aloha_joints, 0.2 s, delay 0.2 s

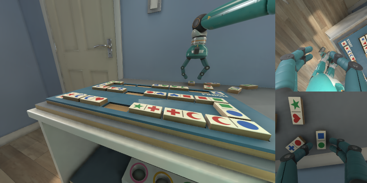R joints 119 48 -76 47 -86 93 138, 690 -229 61, -1 0 -100, 39 92 -1, 44, tips 0 -31 146, 12 30 147, -12 30 147. L joints 142 118 -81 124 -63 109 -14, 345 391 217, 0 1 -100, 60 -80 -1, 45, tips 0 31 145, 12 -30 147, -12 -30 147. Torso joints 320. Base. Head 6 17. Camera 180 9 126, 95 10 -30, 10 -99 0
[2.483, 2.068, -1.410, 2.158, -1.095, 1.905, -0.241, 0.35, 0.000, 0.031, 0.145, 0.012, -0.030, 0.147, -0.012, -0.030, 0.147, 2.071, 0.841, -1.334, 0.813, -1.506, 1.615, 2.401, 0.35, 0.000, -0.031, 0.146, 0.012, 0.030, 0.147, -0.012, 0.030, 0.147, 0.320, 0.000, 0.000, 0.000, 0.100, 0.301]

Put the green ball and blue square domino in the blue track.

[2.483, 2.068, -1.410, 2.158, -1.095, 1.905, -0.242, 0.36, 0.000, 0.032, 0.145, 0.012, -0.031, 0.147, -0.012, -0.030, 0.147, 2.058, 0.844, -1.338, 0.827, -1.514, 1.596, 2.412, 0.35, 0.000, -0.032, 0.146, 0.012, 0.031, 0.147, -0.012, 0.030, 0.147, 0.320, 0.000, 0.000, 0.000, 0.098, 0.301]
